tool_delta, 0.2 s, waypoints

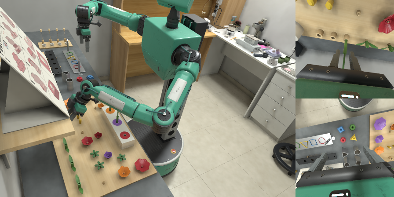R -303 655 1288, 0 100 0, 49 0 -87, 110. L -279 805 782, -49 83 -28, 50 0 -87, 28. Base. Camera 922, 9 62 78, 99 -15 0

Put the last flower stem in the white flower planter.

R500500500 L495503518500499500500 B500500500
